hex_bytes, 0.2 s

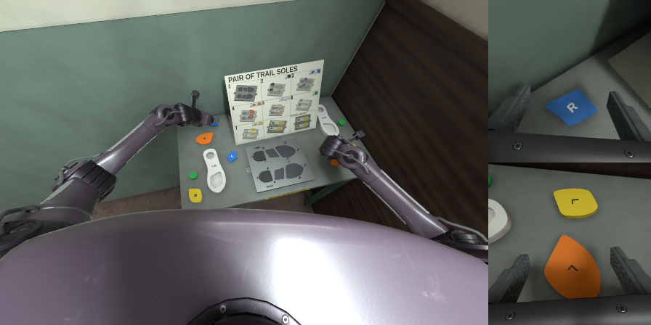R 424 621 361, 61 73 31, 46 0 -89, 87. L -173 620 570, 29 72 63, 90 0 -43, 83. Base. Camera 1533, 0 89 45, 100 0 0

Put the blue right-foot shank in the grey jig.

80080080080080080034A79682987D7EC8008143DC800800800
